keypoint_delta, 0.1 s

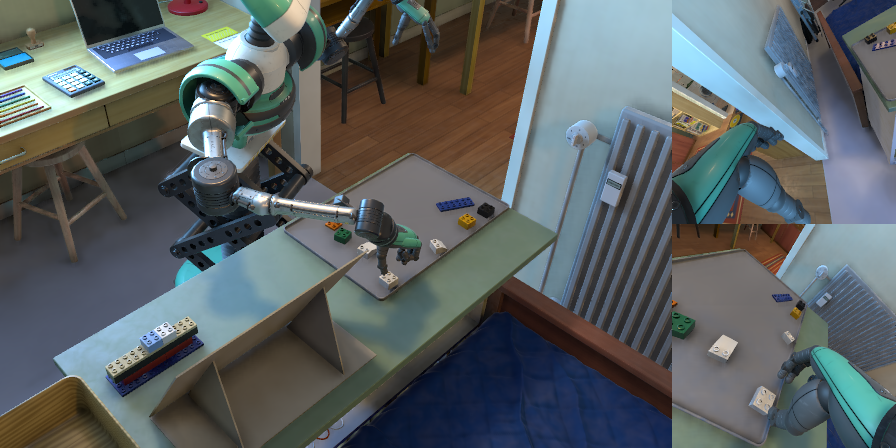R 141 1050 1126, -1 100 0, 73 1 68, 41, tips 15 19 124, 23 74 125, 7 75 125, -10 40 66, -22 39 60. L 245 905 1932, 0 100 0, -92 0 38, 96, tips 15 12 123, 21 -106 124, 4 -106 125, -13 -107 122, -28 -104 102. Base. Camera 1115, 1 64 77, 100 -1 0

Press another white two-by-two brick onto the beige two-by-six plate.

R499500500504500503497500496t500499500m500500500r500500500l500500500 L500500500 B500500500
